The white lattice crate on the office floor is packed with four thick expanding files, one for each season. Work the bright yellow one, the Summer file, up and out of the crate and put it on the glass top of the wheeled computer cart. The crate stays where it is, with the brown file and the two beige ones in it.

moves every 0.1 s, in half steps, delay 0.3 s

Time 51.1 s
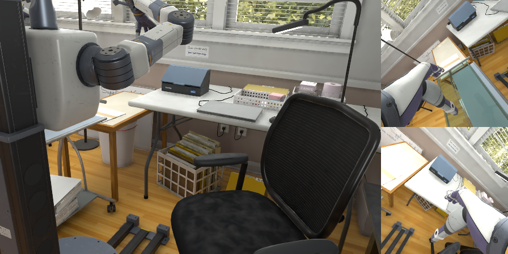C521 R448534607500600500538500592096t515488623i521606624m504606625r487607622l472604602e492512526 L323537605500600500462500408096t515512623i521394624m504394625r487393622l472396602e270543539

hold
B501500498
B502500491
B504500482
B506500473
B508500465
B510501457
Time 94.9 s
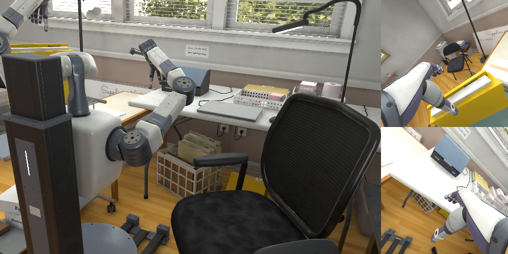C521 R461589631500600500540500592096t515488623i521606624m504606625r487607622l472604602e498575548 L325522621484597520561525425096t515512623i521394624m504394625r487393622l473399604e315539544

hold
hold
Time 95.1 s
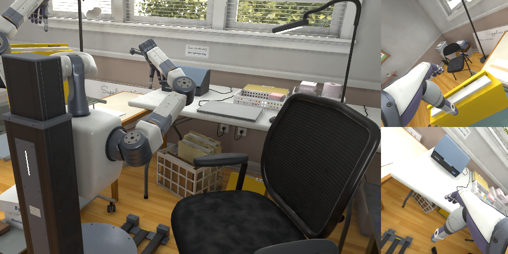C521 R461589631500600500540500592096t515488623i521606624m504606625r487607622l472604602e498575548 L325522621484597520561525425096t515512623i521394624m504394625r487393622l473399604e315539544

hold
hold
hold
hold
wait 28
done
